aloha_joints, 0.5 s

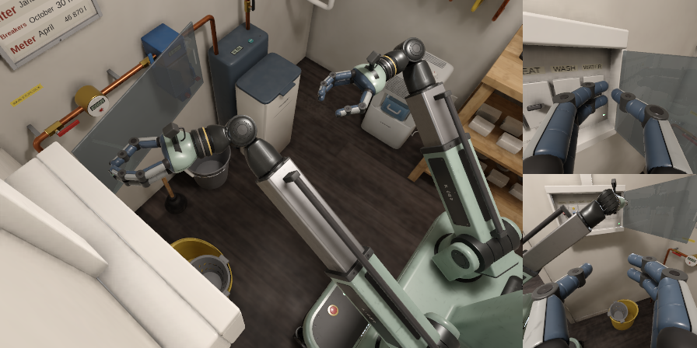R joints 21 120 123 86 -99 29, 555 -110 1282, 27 95 -14, 96 -28 0, 50, tips 0 -34 145, 12 33 147, -12 33 147. L joints -3 119 240 -76 -67 148, 748 352 1361, 49 87 -1, 87 -49 0, 4, tips 0 11 145, 12 -10 146, -12 -10 146. Torso joints 536. Camera 333 435 1951, 30 -37 -88, -77 -64 1
[-0.052, 2.072, 0.240, -1.329, -1.170, 2.590, 0.03, 0.000, 0.011, 0.145, 0.012, -0.010, 0.146, -0.012, -0.010, 0.146, 0.375, 2.093, 0.123, 1.496, -1.723, 0.511, 0.39, 0.000, -0.034, 0.145, 0.012, 0.033, 0.147, -0.012, 0.033, 0.147, 0.536]

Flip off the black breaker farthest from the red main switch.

[0.033, 2.059, 0.255, -1.301, -1.116, 2.590, 0.04, 0.000, 0.011, 0.145, 0.012, -0.010, 0.147, -0.012, -0.010, 0.147, 0.375, 2.093, 0.123, 1.496, -1.723, 0.511, 0.40, 0.000, -0.034, 0.145, 0.012, 0.033, 0.146, -0.012, 0.034, 0.146, 0.536]
